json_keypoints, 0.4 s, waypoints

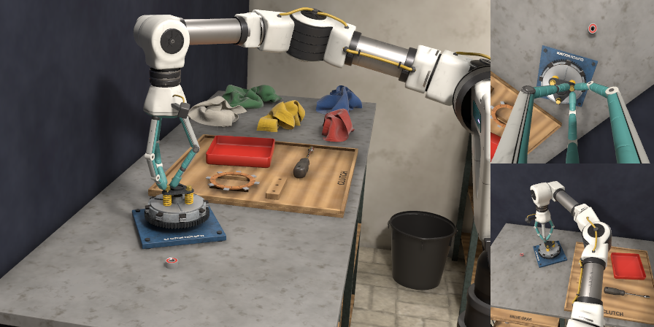R 677 29 111, 0 0 -100, 97 22 0, 11, tips 0 -12 199, 10 6 199, -10 7 200. Base. Camera 274 1241 609, 18 -92 -34, -98 -20 2
{"arm": {"points": [676.9, 28.7, 230.9, 661.6, 25.2, 110.9, 692.0, 32.1, 110.9], "thumb": [0.0, -12.4, 198.6], "index": [10.2, 5.8, 199.2], "middle": [-9.8, 6.6, 200.0]}, "base": [0.0, 0.0, 0.000]}

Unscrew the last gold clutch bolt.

{"arm": {"points": [676.2, 28.1, 241.4, 664.8, 41.6, 121.5, 687.0, 14.9, 121.4], "thumb": [0.0, -13.7, 198.7], "index": [11.8, 6.6, 199.2], "middle": [-11.4, 7.2, 199.1]}}
